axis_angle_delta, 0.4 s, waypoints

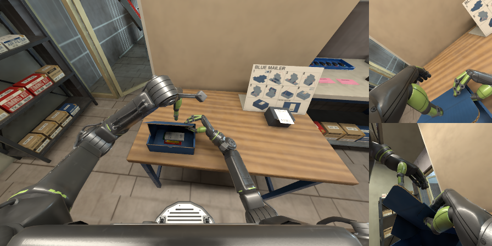R 488 -12 161, 15 98 -13, 73 -2 69, 2, tips 15 28 123, 21 46 124, 5 46 123, -12 46 121, -27 55 108. L 494 29 254, 14 0 -99, -98 11 -14, 86, tips 15 4 124, 21 -97 125, 4 -98 125, -12 -98 122, -28 -97 106. Base. Head 0 50. Camera 99 0 624, 64 0 -77, 0 -100 0

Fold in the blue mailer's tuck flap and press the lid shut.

right position: 0.0 0.0 -0.2; rotation: 0.41 0.44 0.80 0.3; gripper: 0.0; thumb: -0.1 3.2 -1.4; index: -0.3 -2.0 -1.2; middle: 0.0 -0.8 -0.4; ring: 0.1 -0.3 -0.1; little: 0.0 -0.1 0.0
left position: -1.4 0.2 -0.7; rotation: -0.30 -0.90 0.31 1.6; gripper: 8.6; thumb: 0.0 0.0 0.0; index: 0.0 -0.1 0.0; middle: 0.0 0.0 0.0; ring: 0.0 0.0 0.0; little: 0.0 -0.2 0.0
base: 0.0 0.0 0.0
